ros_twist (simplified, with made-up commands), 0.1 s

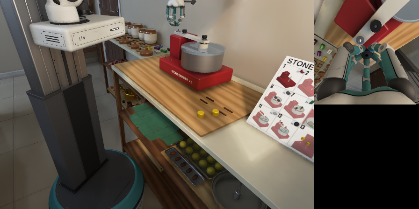R 239 606 1137, 0 0 -100, -62 -78 1, 21, tips 0 -19 146, 18 -6 146, 11 15 146, -11 15 146, -18 -6 146. Base. Camera 755 -560 1347, -41 75 -53, 88 48 0

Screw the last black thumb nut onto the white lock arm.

twist: {linear: {x: 0.038, y: 0.071, z: -0.020}, angular: {x: -0.03, y: 0.00, z: 0.40}}
gripper: {position: 0.006}
thumb: {thumb_x: 0.000, thumb_y: 0.000, thumb_z: 0.000}
index: {index_x: 0.000, index_y: 0.000, index_z: 0.000}
middle: {middle_x: 0.000, middle_y: 0.000, middle_z: 0.000}
ring: {ring_x: 0.000, ring_y: 0.000, ring_z: 0.000}
little: {little_x: 0.000, little_y: 0.000, little_z: 0.000}
cmd_vel: {linear: {x: 0.000, y: 0.000}, angular: {z: 0.00}}
